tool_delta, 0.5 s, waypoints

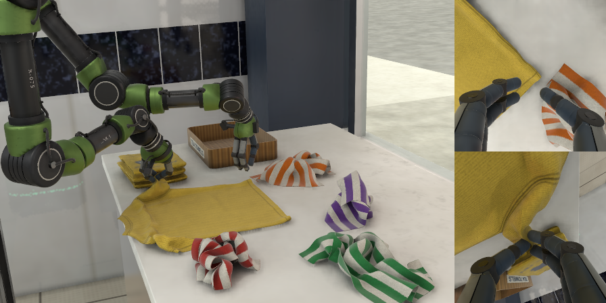R -241 573 1596, -17 82 55, -97 -24 6, 0, tips 0 -8 145, 12 5 147, -12 5 147. L 31 572 1665, 0 100 0, 54 0 84, 26, tips 0 22 145, 12 -21 147, -12 -21 147. Base. Camera 644, -2 30 95, 100 5 0

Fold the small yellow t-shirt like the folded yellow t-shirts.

R500499500500500500501t500525486i500480490m500481490 L503496538500499500499t500500500i500500500m500501500 B500500500
